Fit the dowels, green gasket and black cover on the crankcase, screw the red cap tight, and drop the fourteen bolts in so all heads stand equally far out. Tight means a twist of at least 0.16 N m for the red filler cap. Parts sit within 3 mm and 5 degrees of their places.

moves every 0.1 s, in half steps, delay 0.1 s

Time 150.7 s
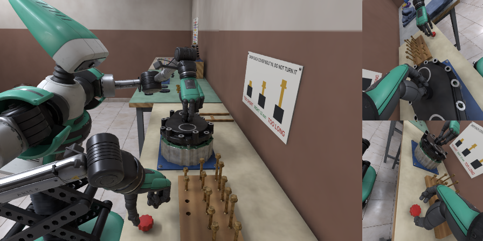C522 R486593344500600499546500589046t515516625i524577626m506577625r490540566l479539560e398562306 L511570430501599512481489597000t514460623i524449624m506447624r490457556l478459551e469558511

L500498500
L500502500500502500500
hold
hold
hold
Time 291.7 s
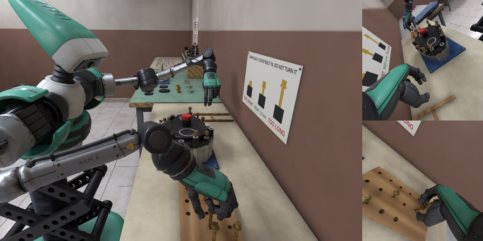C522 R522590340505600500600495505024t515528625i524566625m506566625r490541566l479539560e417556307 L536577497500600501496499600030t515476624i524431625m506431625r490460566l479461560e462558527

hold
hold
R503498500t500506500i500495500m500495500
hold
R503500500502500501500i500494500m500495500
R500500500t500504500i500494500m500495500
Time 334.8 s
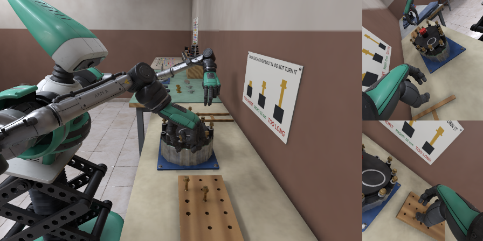C522 R509575375505600500600495505024t515527625i524566625m506567625r490540566l479539559e426545311 L536577497500600501496499600030t515476624i524431625m506431625r490460566l479461560e462558527

R502586470
R501584493
R499568502
R499544502
R499520502
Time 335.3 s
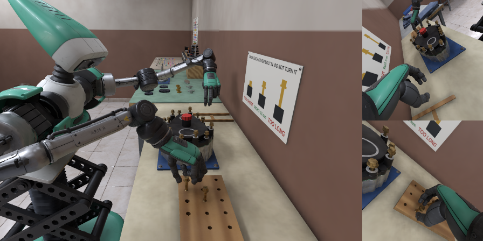C522 R510593371504600500600496505024t515527625i524566625m506567625r490540566l479539559e423552309 L536577497500600501496499600030t515476624i524431625m506431625r490460566l479461560e462558527

R500504500
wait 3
R500498497t500506500i500495500m500495500
hold
R500500497t500506500i500495500m500495500
Rt500505500i500495500m500495500
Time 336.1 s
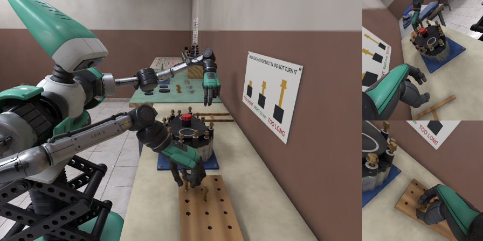C522 R510594371505600500600495505014t515533625i524561625m506562625r490540566l479539559e423552309 L536577497500600501496499600030t515476624i524431625m506431625r490460566l479461560e462558527

Rt500504499i500498500m500498499
Rt500502500i500498500m500498500
Rt500503499i500498499m500498499
Rt500506498i499496499m500496499r500500498l500500499
Rt500501500i500499500m500499500r501500500l500500501
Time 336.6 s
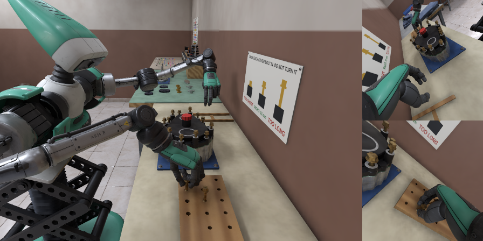C522 R510594371505600500600495505004t516538624i524557625m506557625r490540566l479539559e422552309 L536577497500600501496499600030t515476624i524431625m506431625r490460566l479461560e462558527

Rt500503499i500499500m500499500r500500499l500500499
R500484500t500507498i500497499m500497499r500500497l500500498
R500458500t501509497i499496498m500496498l501500497
R500430500t500506498i499497499r500500497
R500412500t500504499r500500497l501501497
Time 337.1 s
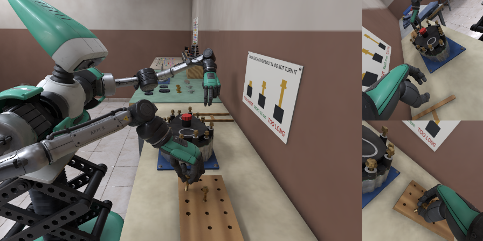C522 R510587371505600500600495505000t516541623i523554624m506556624r490540562l479539557e423551309 L536577497500600501496499600030t515476624i524431625m506431625r490460566l479461560e462558527

R500400503t500503499i500499500m500498499
R500390506t500502499r500500497l500500498
R506392521t500501500i500501501m500499500r500501498l500501498
R514404546t499500500
R523428572m499500500r500502500l500501500e556432542
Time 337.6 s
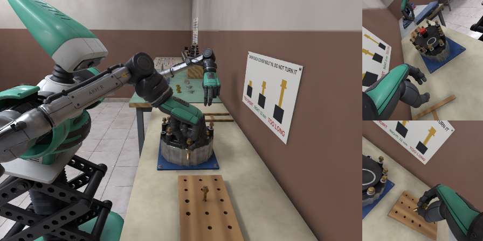C522 R511562375504600500600496505001t516540623i523556625m507557625r490541559l479540553e430541313 L536577497500600501496499600030t515476624i524431625m506431625r490460566l479461560e462558527

R529456593r500501502l500500501
R531478605t499500500m500499500l500499502
R533490609r499499503l500499502
R533492609t500499501l500499502e563452574
R533494609r500499502e558454580
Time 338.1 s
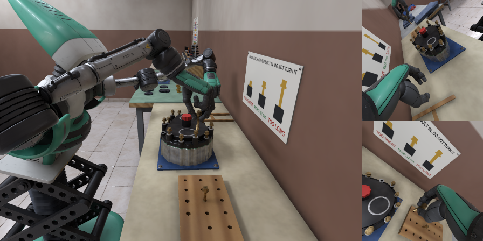C522 R519555400504600500600496505002t515539624i523556625m506557625r490541562l478540556e446527329 L536577497500600501496499600030t515476624i524431625m506431625r490460566l479461560e462558527

R533492609m500500499l501500502
R533492609t500501500m500499500r500500501
R533492609r500500501
R533494609e544480600
R528516594r500500501e534490584
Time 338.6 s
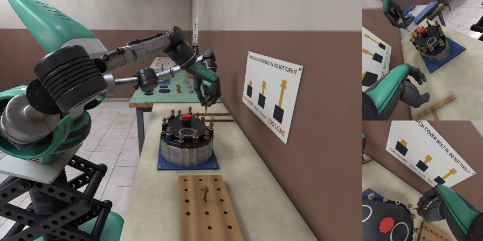C522 R527554428503600500600497505003t515538625i523556625m506556625r490540563l479540558e460520352 L536577497500600501496499600030t515476624i524431625m506431625r490460566l479461560e462558527

R518550565500500497500e527508552
R511570533e519518518
R504564511
R499542502
R498520499
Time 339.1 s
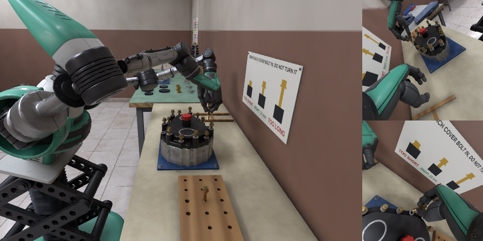C522 R530567437504600499600496505003t515538625i523556625m506556625r490540564l479540558e464522359 L536577497500600501496499600030t515476624i524431625m506431625r490460566l479461560e462558527

hold
hold
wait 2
R500502494
R501506490
R502510488
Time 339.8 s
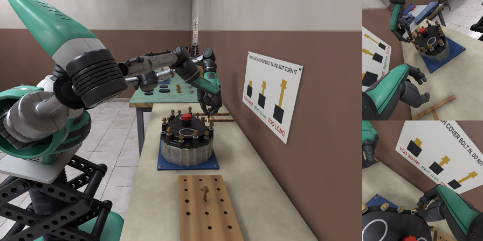C522 R530568437505600500600495505003t515538625i523556625m506556625r490540564l479540558e464523358 L536577498500600501496499600030t515476624i524431625m506431625r490460566l479461560e462558527

R502512494
hold
hold
hold
R498498499
